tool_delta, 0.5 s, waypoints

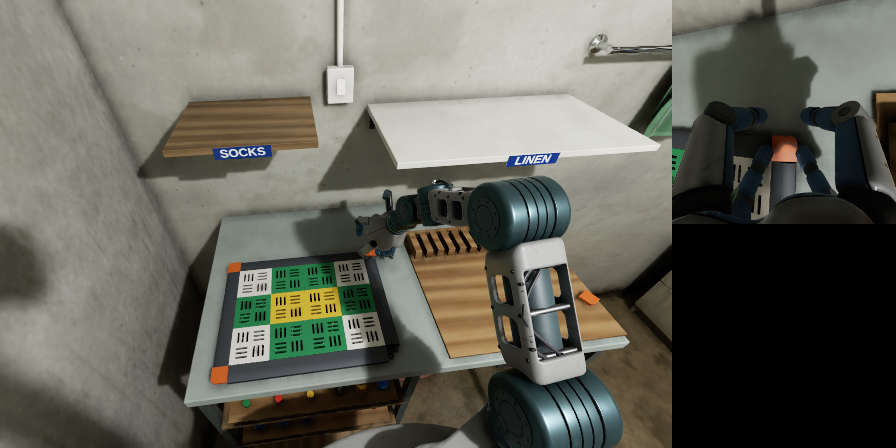R 103 678 660, -30 85 43, 70 50 -51, 58, tips 0 -41 157, 41 0 157, 0 36 158, -34 0 158. Base. Camera 1541, 0 67 74, 100 0 0

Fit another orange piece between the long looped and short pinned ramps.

R496505501500500500485i500500500m500493498r507500498 B500500500
